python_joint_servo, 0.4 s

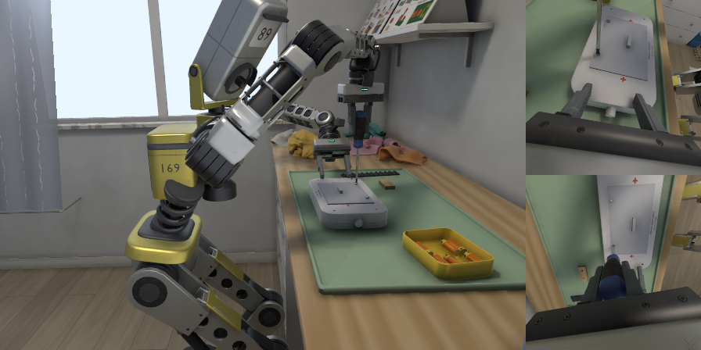R joints 136 -3 -114 68 142 -88 140, 415 56 210, 0 0 -100, -98 -18 0, 29. L joints 108 71 -113 119 136 -50 -62, 372 142 63, 0 -77 -63, -100 0 0, 70. Torso joints 232. Base. Camera 136 -999 383, 1 96 -27, 100 -2 -2
right.servo_j([2.372, -0.054, -1.992, 1.193, 2.475, -1.538, 2.443])
right.gripper.move(0.029)
left.servo_j([1.884, 1.234, -1.969, 2.074, 2.377, -0.868, -1.091])
left.gripper.move(0.070)
torso.move(0.232)
base.move(0.000, 0.000, 0.000)

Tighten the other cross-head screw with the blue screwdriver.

right.servo_j([2.312, -0.037, -1.888, 1.175, 2.376, -1.597, 1.968])
right.gripper.move(0.000)
left.servo_j([1.878, 1.228, -1.980, 2.076, 2.357, -0.861, -1.090])
